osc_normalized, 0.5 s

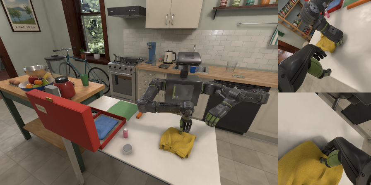R 380 -19 819, 38 -12 -92, -86 31 -40, 13, tips 15 31 125, 21 59 126, 4 59 126, -13 59 122, -27 65 110. L 377 156 932, 0 0 -100, -46 89 0, 46, tips 15 -16 124, 21 -77 125, 4 -78 125, -13 -78 122, -28 -80 109. Base. Camera 1088 -211 1469, -88 -14 -45, -17 99 1

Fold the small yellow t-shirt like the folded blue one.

[0.038, -0.011, -0.015, -0.037, -0.126, 0.001, 1.00, -0.005, 0.048, -0.005, 0.000, -0.052, -0.004, 0.000, -0.062, -0.005, 0.000, -0.059, -0.005, 0.001, -0.060, 0.000, 0.000, 0.000, 0.000, 0.000, 0.000, 0.000, 0.04, 0.000, 0.000, 0.000, 0.000, 0.000, 0.000, 0.000, 0.000, 0.000, 0.000, 0.000, 0.000, 0.000, 0.000, 0.000, 0.000, 0.000, 0.000]
